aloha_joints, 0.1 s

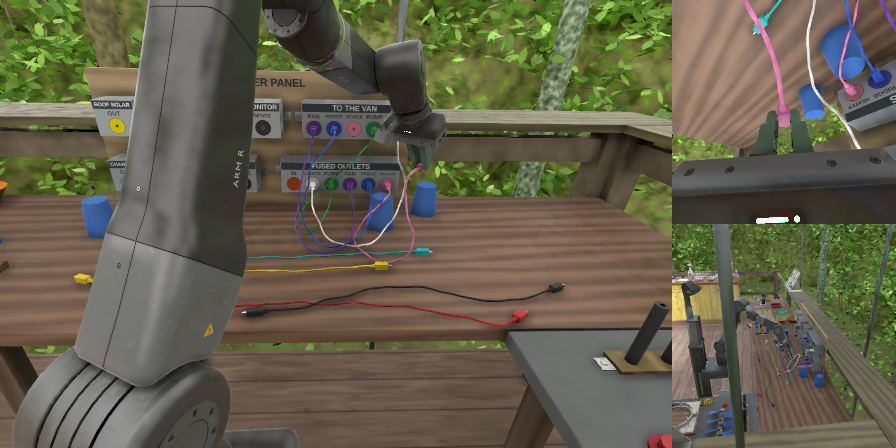R joints 28 34 73 -13 43 23, 583 -391 217, 37 -37 -85, 70 72 -1, 13. Torso joints 380. Base. Camera -136 -151 443, 89 -7 -46, -7 -100 2
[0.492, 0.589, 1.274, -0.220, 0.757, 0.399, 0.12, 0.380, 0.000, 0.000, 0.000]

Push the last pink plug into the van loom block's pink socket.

[0.445, 0.570, 1.234, -0.131, 0.797, 0.235, 0.00, 0.380, 0.000, 0.000, 0.000]
